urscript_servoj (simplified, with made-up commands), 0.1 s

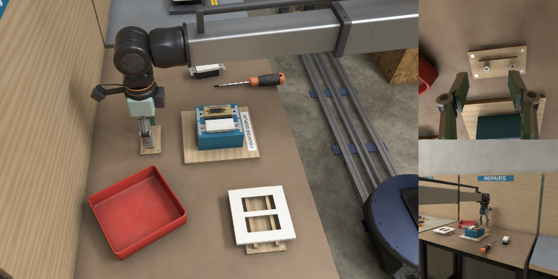R joints 0 87 259 259 0 -87 5, 1028 6 58, 0 0 -100, -8 -100 0, 52. Torso joints 701. Base. Camera 944 572 700, -7 -63 -77, -99 11 0
servoj([-0.0065, 1.5245, 0.259, 0.259, -0.0004, -1.5238, 0.0912])
rq_move(117)
set_torso([0.701])
set_base([0.000, 0.000, 0.0000])

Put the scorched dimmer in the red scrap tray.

servoj([0.0025, 1.5500, 0.236, 0.236, -0.0031, -1.5413, 0.4747])
rq_move(45)
